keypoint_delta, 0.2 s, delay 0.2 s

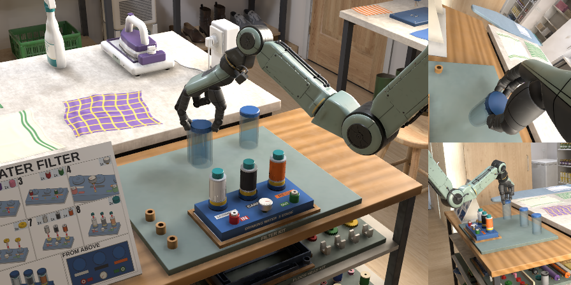R -27 735 1392, -1 100 0, -97 -1 22, 50, tips 20 23 149, 31 92 150, 8 93 150, -13 51 68. Base. Camera 927, 0 49 87, 100 0 0

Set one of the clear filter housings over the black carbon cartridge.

R532423467486499502516500498t501519497i499491499m500491498r500501499
